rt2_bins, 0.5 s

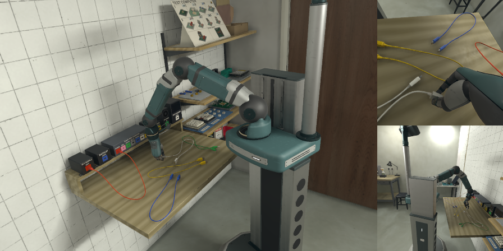R 274 -471 845, -45 -38 -81, 56 58 -59, 0, tips 15 37 124, 16 60 125, 7 44 65. Base. Camera 818 728 1589, -48 -78 -40, -82 56 -11

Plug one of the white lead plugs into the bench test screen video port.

0 128 128 128 106 110 63 255 128 128 128 128 128 128 128 128 128 128 128 128
